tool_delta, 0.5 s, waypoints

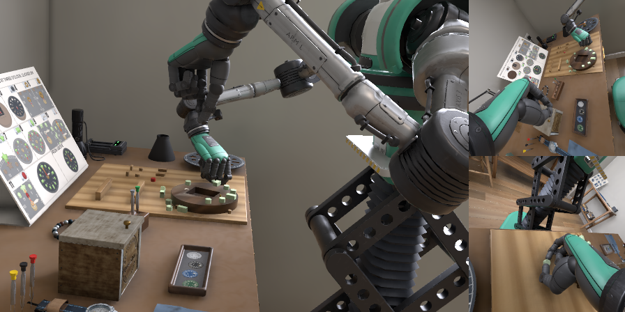R -15 419 1262, -1 100 -1, 76 0 -65, 3, tips 18 34 106, 19 59 108, 6 44 63, -10 43 57, -22 42 51. L -37 145 777, 0 100 0, 59 0 -81, 0, tips 14 -41 123, 18 -52 126, 6 -44 68, -10 -42 60, -21 -40 54. Base. Camera 1206, 2 26 97, 100 -10 0

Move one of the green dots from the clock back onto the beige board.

R500500492499500500510t500494501i499508500m500499506r500498504l500500501 L500500500500500500500t500497500i501503500m500500499r500500500l500500499 B500500501
